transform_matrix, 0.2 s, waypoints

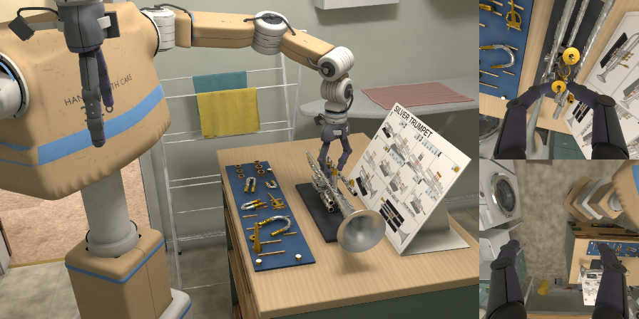R 297 -259 569, 0 0 -100, -57 82 0, 126, tips 0 -74 146, 0 74 147. L 446 451 158, 0 0 -100, 56 83 0, 24, tips 0 21 146, 0 -20 146. Base. Camera 728 -716 784, -40 80 -44, 91 42 -6
right matrix: -0.824 -0.567 0.000 0.297 -0.567 0.824 0.003 -0.259 -0.001 0.002 -1.000 0.569; gripper: 0.126; thumb: 0.000 -0.074 0.146; index: 0.000 0.074 0.147
left matrix: -0.830 0.558 0.002 0.446 0.558 0.830 -0.002 0.451 -0.002 -0.001 -1.000 0.158; gripper: 0.024; thumb: 0.000 0.021 0.146; index: 0.000 -0.020 0.146
base: 0.000 0.000 0.000

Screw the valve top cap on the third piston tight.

right matrix: -0.824 -0.567 0.000 0.297 -0.567 0.824 0.004 -0.259 -0.002 0.003 -1.000 0.569
left matrix: -0.975 0.221 0.000 0.447 0.221 0.975 -0.002 0.451 0.000 -0.002 -1.000 0.158; gripper: 0.026; index: 0.000 -0.021 0.146
